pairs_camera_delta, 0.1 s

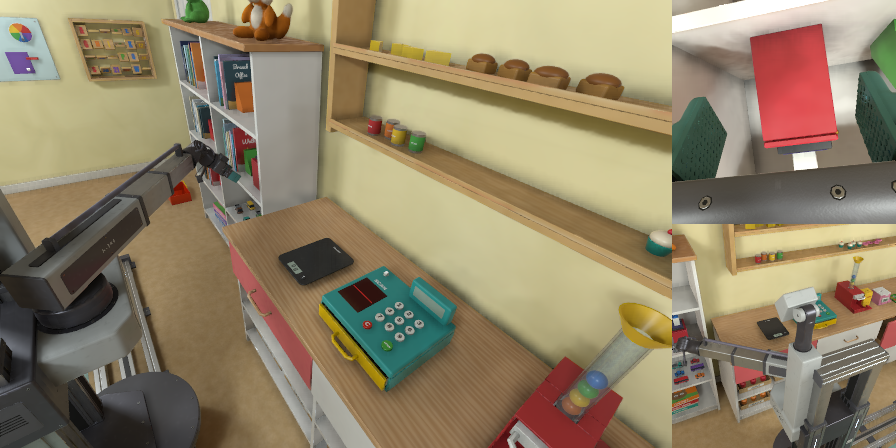R -463 -225 1410, 53 37 76, -58 -49 65, 94. Base. Camera 1457, 7 -82 -56

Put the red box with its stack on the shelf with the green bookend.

position x=-12 y=+5 z=-6 rotation rx=-0.1 ry=+0.0 rz=+0.1 | base forward=+0 left=+0 turn_left=+0.0
